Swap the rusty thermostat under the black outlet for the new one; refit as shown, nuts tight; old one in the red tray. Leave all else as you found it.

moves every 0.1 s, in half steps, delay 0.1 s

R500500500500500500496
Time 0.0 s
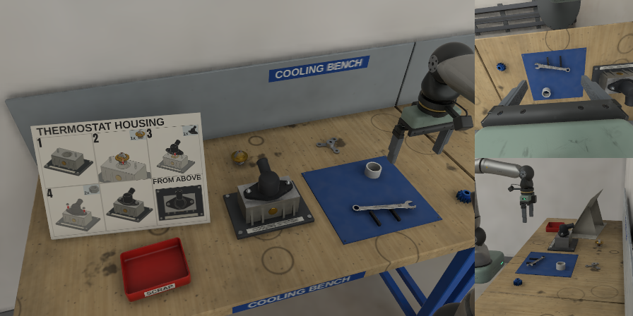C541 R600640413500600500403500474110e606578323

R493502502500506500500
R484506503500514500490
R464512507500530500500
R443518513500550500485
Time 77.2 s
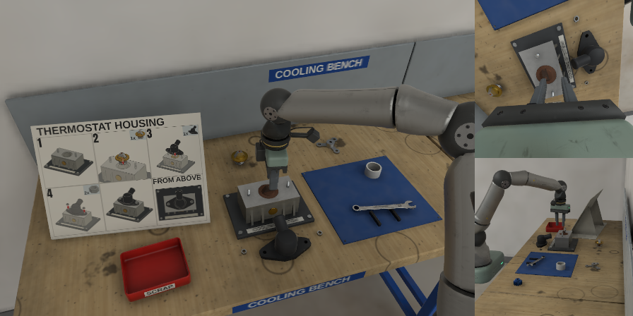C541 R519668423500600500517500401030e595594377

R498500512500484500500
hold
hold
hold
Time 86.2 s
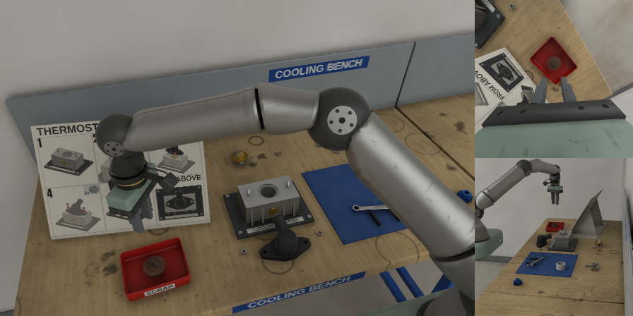C541 R449653377500600500471500404028e539582371

R558504542500488500500
R577506555499482502500
R590508565499478502500
R597508570500478500500e582466538
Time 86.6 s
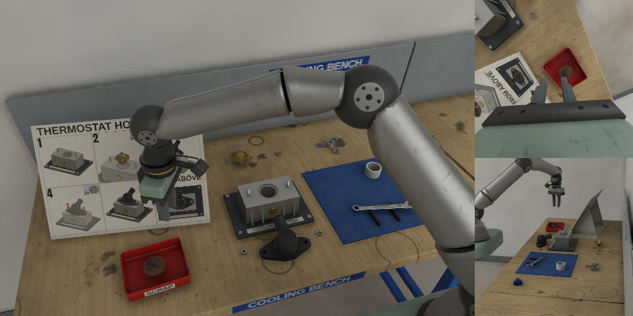C541 R465655388499600500483500401028e553574378

R599508570500478500500e582470533
R596508572500476500500e579476528
R594508573501476498500e573482526
R584512576501478498500e563492527
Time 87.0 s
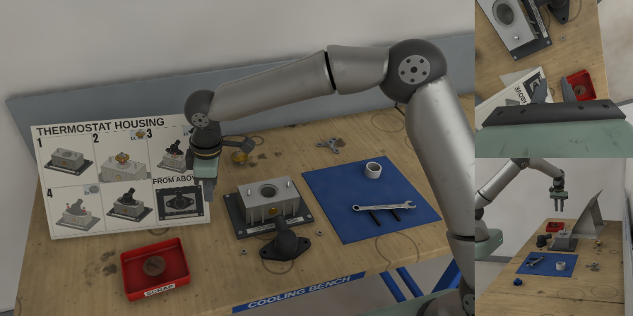C541 R487656404500600500501500400028e570568384

R572516581500480500500e554504528
R558522586500482500500
R545524593500484500500
R531528599500486500500
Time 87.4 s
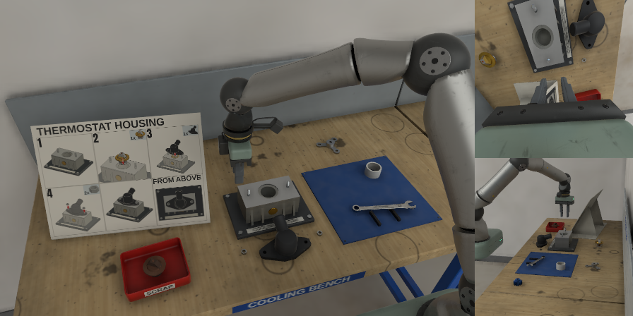C541 R500661423499600500515500401028e580571391

R519532603501486498500
R505536607501486498500
R493538609502488501500
R488540614502490501500
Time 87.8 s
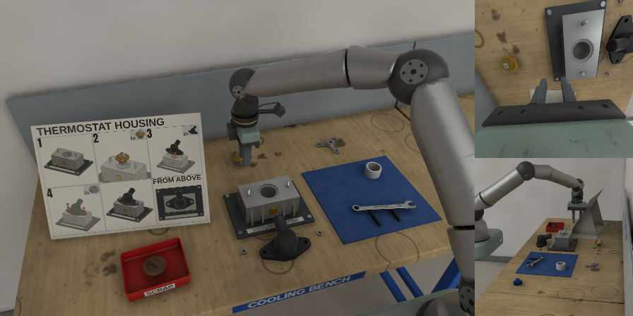C541 R502669447500600500526500403028e577585402

R485542615502490501500
R486540605502490501500
R488532593502490501500
R490524570
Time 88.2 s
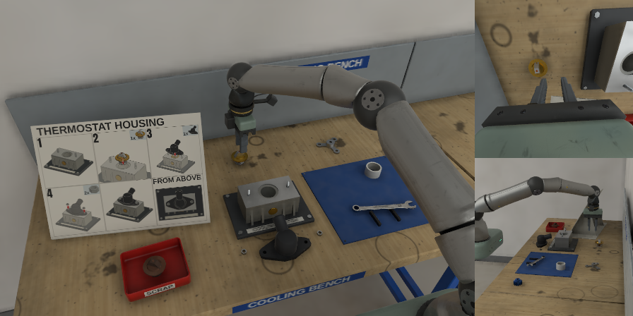C541 R500677470499600499533500406028e566606408

R492518544502496501500
R495508522
R497502509
hold
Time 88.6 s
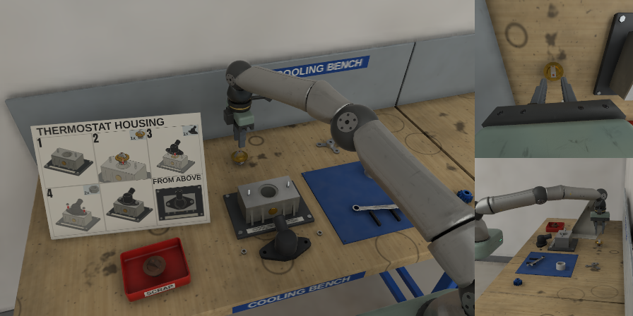C541 R499679476499600500535500406028e559616408

hold
R500500500
R500510500
R501524498500502500500
R501542498
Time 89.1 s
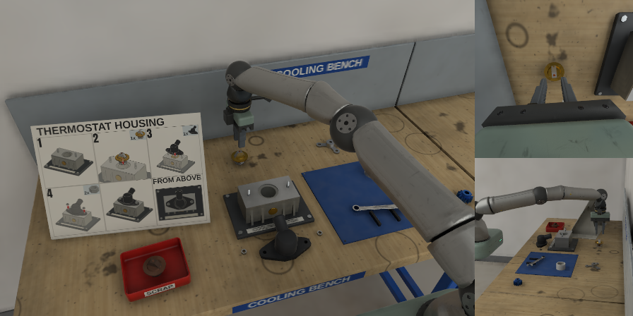C541 R499681476499600500535500406028e560616409

R500552500
R500544500
R500528500
R500512500
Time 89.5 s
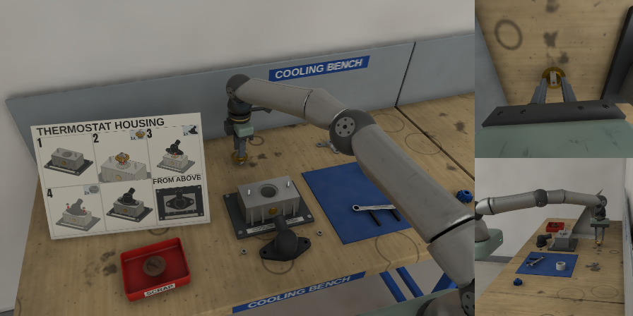C541 R499690476499600500534500406028e560619409

hold
hold
R502498501500502500472
hold
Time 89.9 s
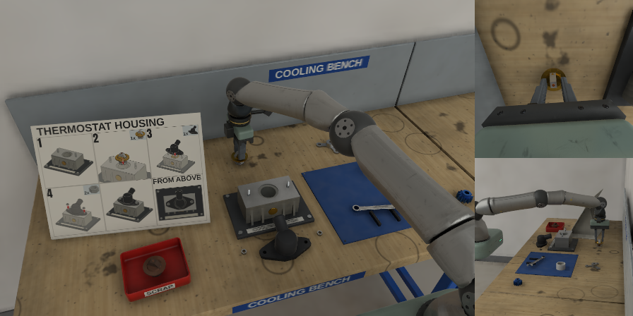C541 R499692476499600500534500406028e560620410

R500500500
hold
hold
hold
R500488500
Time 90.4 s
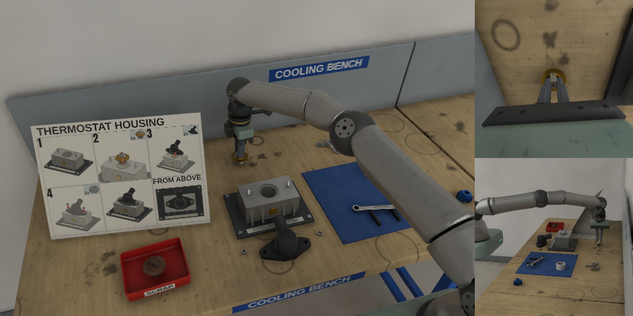C541 R500691476499600500533500406011e560620410

R500474500
R500452500
R501434498e503474497
R504430489e518460497
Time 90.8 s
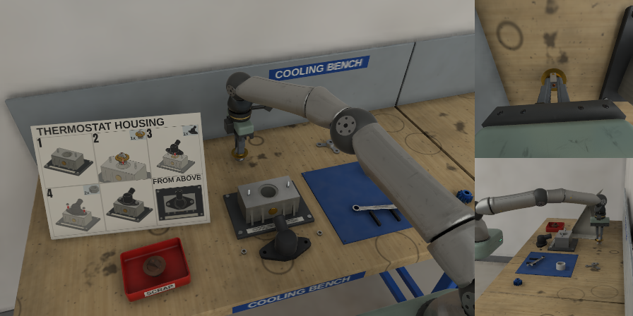C541 R500684476499600500533500406011e561616409

R510434476
R517444455500502500500
R524454439498504499500
R529458423498504499500
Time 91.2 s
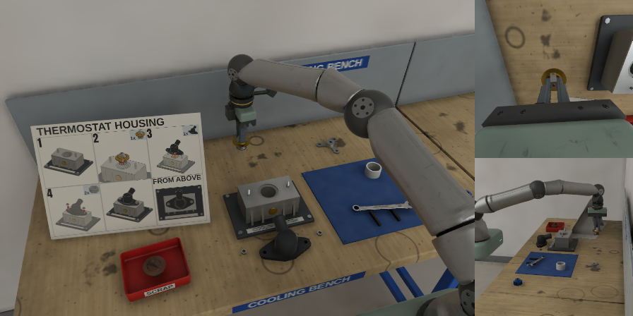C541 R502670469499600501532501405011e571599407

R533462414498504499500
R534470408500504500500e563418468
R537482407498504499500
R538492405498504499500
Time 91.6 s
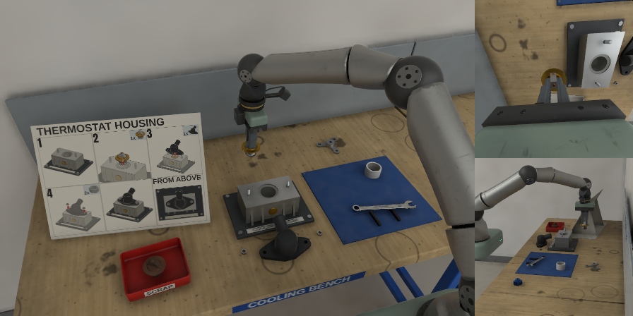C541 R509663450500600501529501404011e585580400

R535498406
R531504420498502499500
R525508437
R514518456497502501500
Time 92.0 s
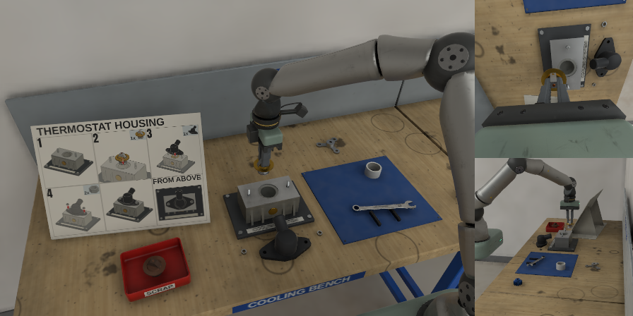C541 R517663431500600501527501404011e591568392

R509530473
R504532487
R502526494
R500514500
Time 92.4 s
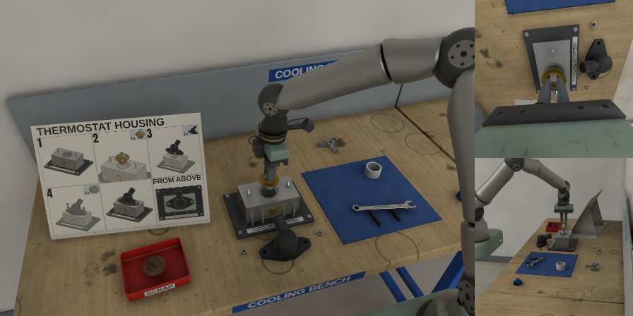C541 R519669425499600500527500404011e592569392

hold
hold
hold
R500512500e501506509
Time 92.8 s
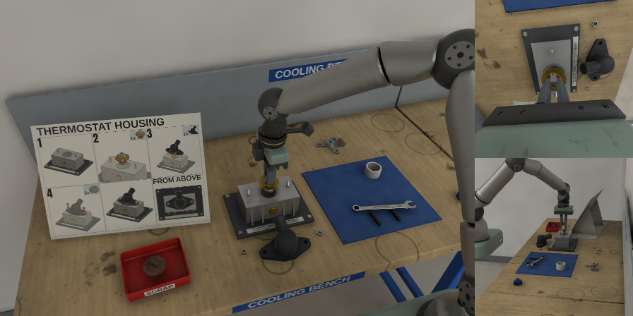C541 R519670426499600500527500404011e591569392

R500526500e498512514
R500534500e494514513
R500536500e492514512
R500526500e495512509
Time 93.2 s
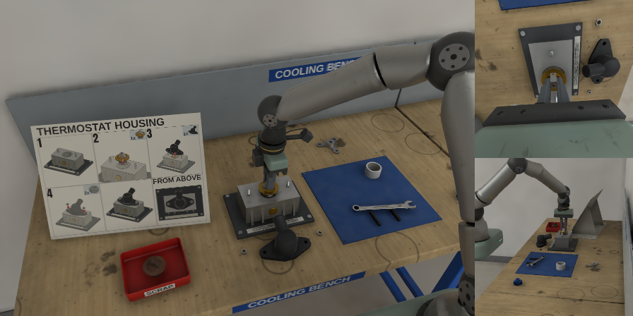C541 R519677425499600500526500404011e590572395

R500518500e496508505
Re497504503
hold
hold
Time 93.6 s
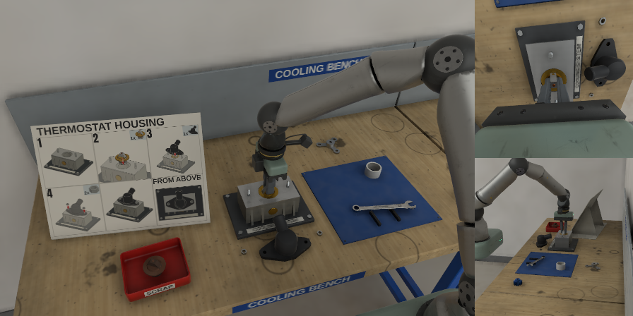C541 R519679425499600500527500404011e590573396

hold
R500500500500500500517
hold
hold
hold
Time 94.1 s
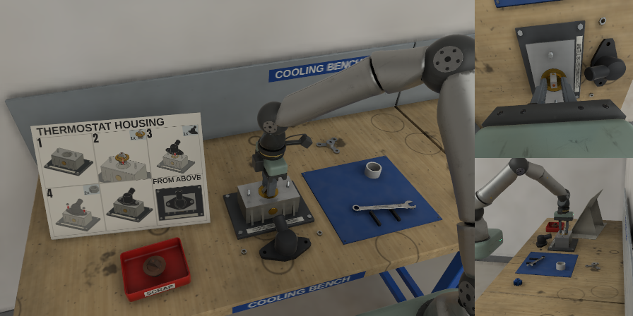C541 R519679425499600500527500404028e590573396

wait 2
R500488500
R500474500
R501462496500504500500
R503456492500512500508
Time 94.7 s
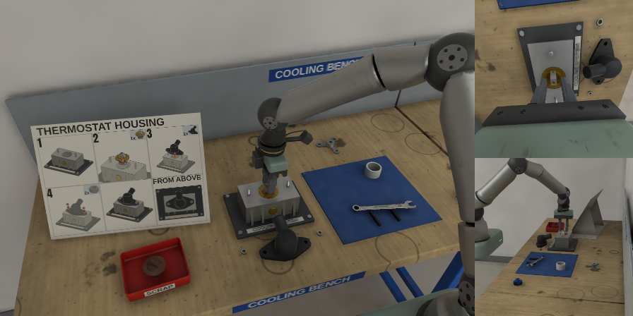C541 R519674425499600500525500403028e591570394

R506466483500528500500
R509482473501546498519
R511496459501566498500
R512504449500580500514e490466455
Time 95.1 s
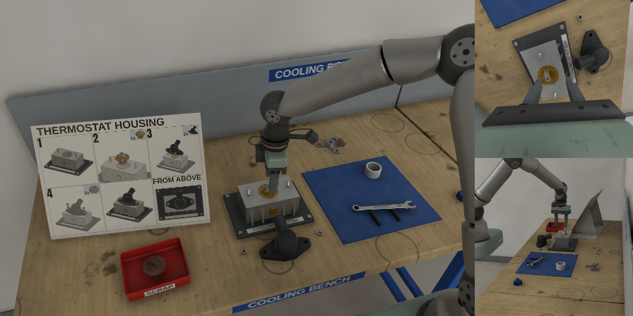C541 R520670419500600500491500400049e590563386

R516506444500588500500e490466453
R517506442500592500509
R516510438500592500500
R519518437499586502500
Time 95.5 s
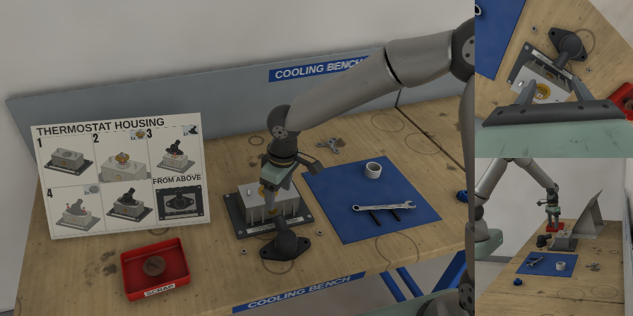C541 R523671408500600501436501423072e588557377

R519524437499576502500
R518528439498562499500
R513524454498542499500
R509516472500526500503
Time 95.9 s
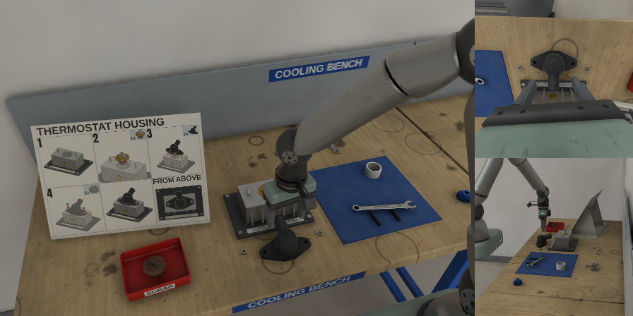C541 R527677394500600501405500469072e583552366

R505508485
hold
R500500500498500499500
hold
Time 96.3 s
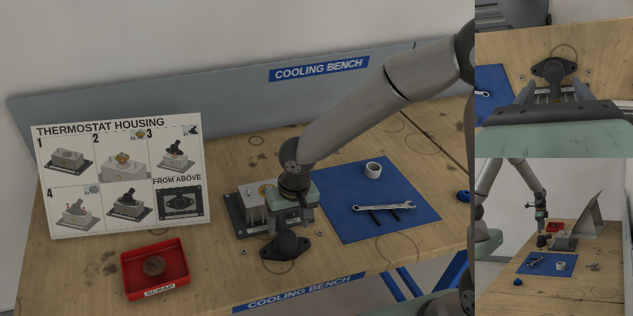C541 R528678392500600501404500474075e583552365

hold
hold
R500510500
R500520500
R500534500
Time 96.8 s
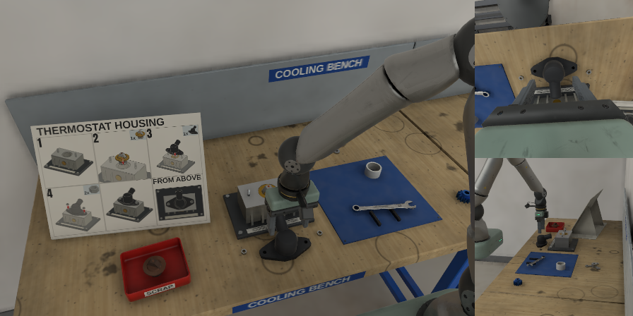C541 R528679392500600500404500474075e582552366

R501546498
R500550500
R500546500
R500534500
